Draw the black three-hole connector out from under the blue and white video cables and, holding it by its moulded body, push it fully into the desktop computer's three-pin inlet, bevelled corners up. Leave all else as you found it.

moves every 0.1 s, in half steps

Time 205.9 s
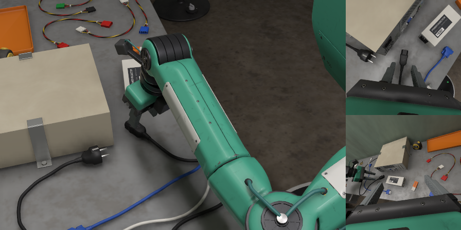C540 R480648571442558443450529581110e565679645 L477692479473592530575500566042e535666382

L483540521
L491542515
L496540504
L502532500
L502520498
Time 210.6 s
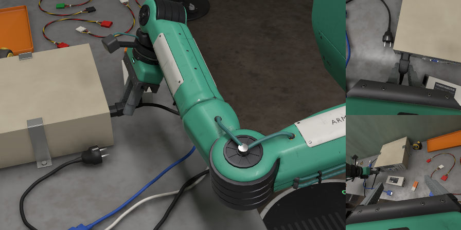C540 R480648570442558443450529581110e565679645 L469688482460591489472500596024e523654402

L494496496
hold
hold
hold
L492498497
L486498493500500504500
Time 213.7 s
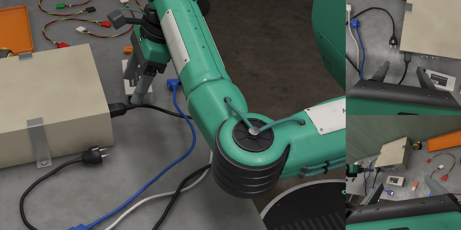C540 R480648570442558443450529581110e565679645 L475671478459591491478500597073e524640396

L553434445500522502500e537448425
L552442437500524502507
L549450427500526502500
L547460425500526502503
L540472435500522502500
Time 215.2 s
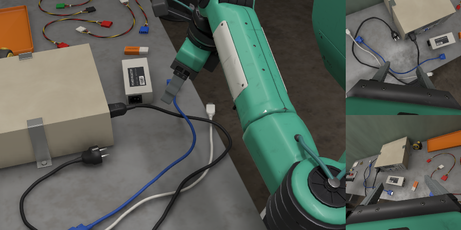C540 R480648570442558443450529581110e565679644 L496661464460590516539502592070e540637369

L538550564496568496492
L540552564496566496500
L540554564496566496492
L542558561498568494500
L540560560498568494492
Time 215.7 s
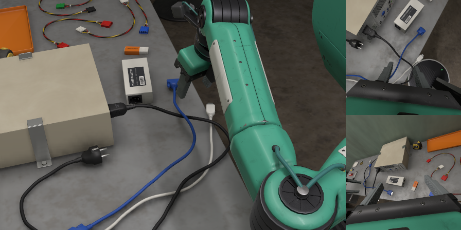C540 R480648571442558443450529581110e565679644 L506676482479593531586502551054e535648376

L540562558496566496500
L540560558496564498496
L535552546498554496500
L524538531500538498500
L513518515500520500500
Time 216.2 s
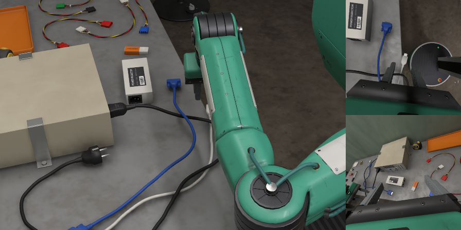C540 R480648571442558443450529581110e565679644 L514690495499594534600500502042e531657385

hold
hold
L502500498
hold
L502508504
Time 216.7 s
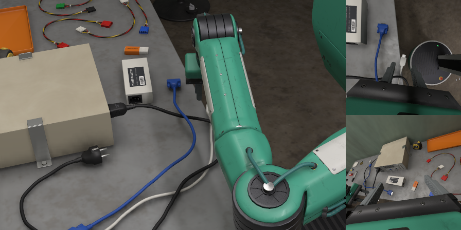C540 R480648570442558443450529581110e565679644 L515691496500594534600500499042e530658386

L501518510500500500497
L501528514500502500500
L499532514
L501534514500502500500
L501532512
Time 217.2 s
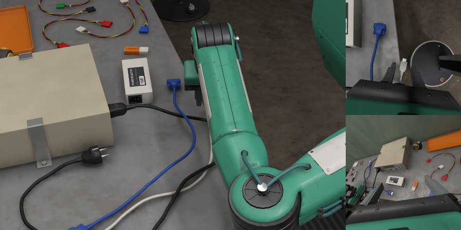C540 R480648570442558443450529581110e565679644 L514699499501594534600500498039e529662389

L502526506
L502516502
L502508500
hold
hold
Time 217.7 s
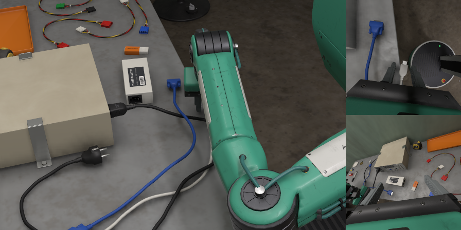C540 R480648570442558443450529581110e565679644 L514703500501594534600500498039e530664390

L502498498500500500496
hold
hold
L502498500500500500496
hold
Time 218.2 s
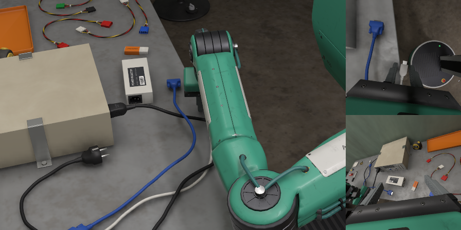C540 R480648570442558443450529581110e565679644 L514703500501594534600500498031e530664390

L502498500500500500496
hold
L504498498500500500496
hold
L502498498500500502496
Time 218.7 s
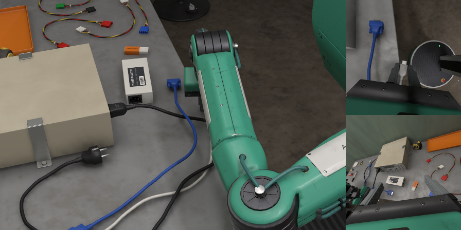C540 R480648570442558443450529581110e565679644 L514703500501594534600500498023e530664390

hold
L502498500500500500496
hold
L502498500500500500496
hold
hold
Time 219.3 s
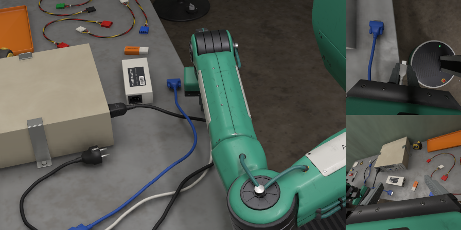C540 R480648570442558443450529581110e565679644 L514703500501594534600500498019e530664390

L496496494
L489494489502498500500
L483492479502492500500
L480494471500488500500
L482498469500486500500
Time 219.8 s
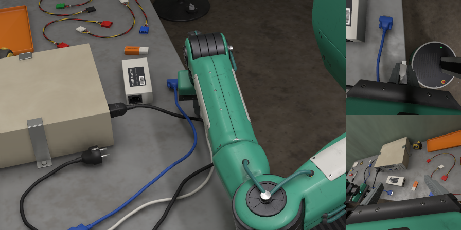C540 R480648570442558443450529581110e565679644 L510702496499594534600500504019e531663387

L486502473500486500500
L491504479
L493504486498496502500
hold
hold
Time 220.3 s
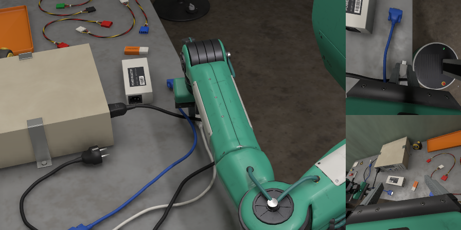C540 R480648571442558443450529581110e565679645 L508703492496594534600500510019e533664384

hold
L502498498502500500510
L502498498502500500509
L502498500500500500500
hold
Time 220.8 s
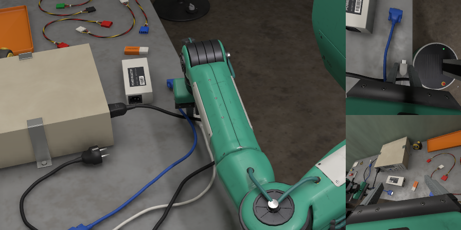C540 R480648570442558443450529581110e565679644 L508703492496594534600500510028e533664384

L502492500
L502474496
L502450494
L503428490502498500500
L505416484504498500540
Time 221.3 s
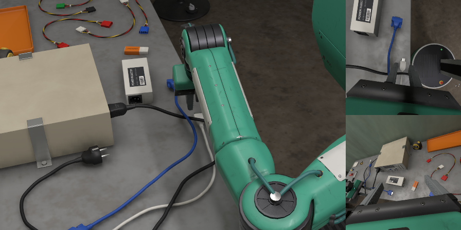C540 R480648571442558443450529581110e565679644 L508691491496594535599500511028e532659383

L504414476504496502540e505452478
L504414468506494502536
L503418460508492501500
L505428456508492499500
L505446460506494500500
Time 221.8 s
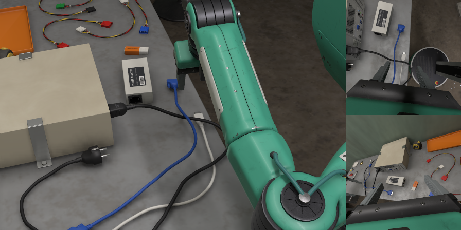C540 R480648570442558443450529581110e565679645 L508671481493591540599500517070e537649374

L504464472504496500500
L503484486
L502496496502498500500
hold
hold
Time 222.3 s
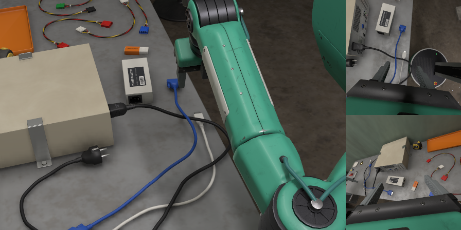C540 R480648570442558443450529581110e565679645 L509668479492591542598500519070e539647371

hold
hold
hold
hold
hold
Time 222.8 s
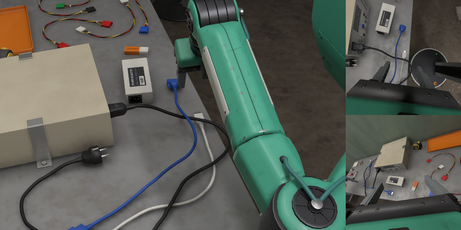C540 R480648570442558443450529581110e565679645 L509668479492591542598500519070e539647371

hold
hold
hold
hold
hold
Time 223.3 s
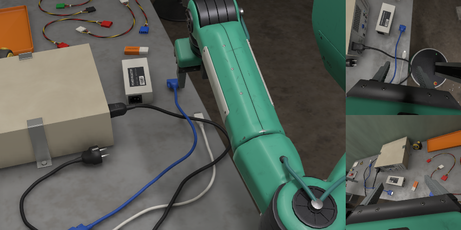C540 R480648570442558443450529581110e565679645 L509668479492591542598500519070e539647371

done
